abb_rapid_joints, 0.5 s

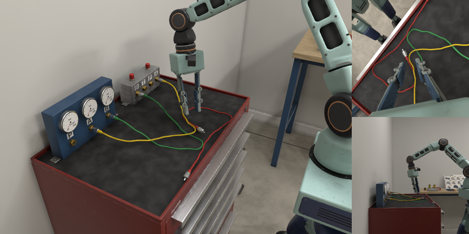R joints 40 40 42 92 -18 71 -139, 490 -63 82, -21 15 -97, 59 81 0, 32. Torso joints 426. Base. Camera 100 759 646, 40 -73 -55, -88 -48 0
MoveAbsJ [40.4,39.5,41.7,92.0,-17.9,71.1,-139.0], vmax, fine, tool0;
g_MoveTo 32.2;
Set_torso [425.9];
Set_base [0.0,0.0,0.0];

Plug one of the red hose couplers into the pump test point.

MoveAbsJ [42.0,39.8,45.2,97.3,-23.3,69.5,-147.7], vmax, fine, tool0;
